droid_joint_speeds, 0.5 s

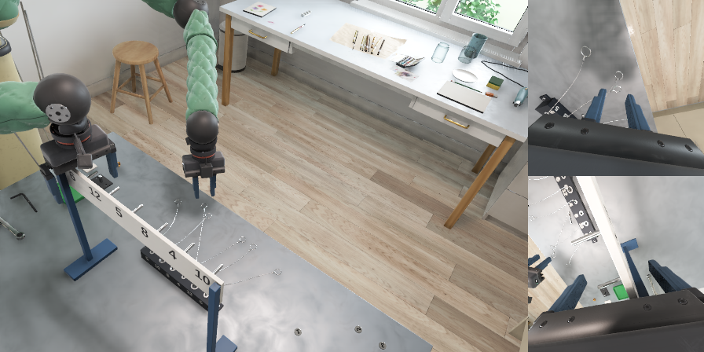R joints 67 22 -65 83 -114 102 -126, 882 -35 290, 0 0 -100, 0 -100 0, 110. L joints 58 40 -74 80 -116 68 -168, 900 270 73, 19 -10 -98, 46 89 0, 35. Torso joints 879. Camera 1499 -230 907, -45 57 -69, 71 70 12

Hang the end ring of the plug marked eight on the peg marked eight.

[0.00, 0.00, 0.00, 0.00, 0.00, 0.00, 0.00, 0.00, -0.01, 0.00, 0.00, -0.01, -0.01, -0.02, 0.00, 0.68, 0.000]
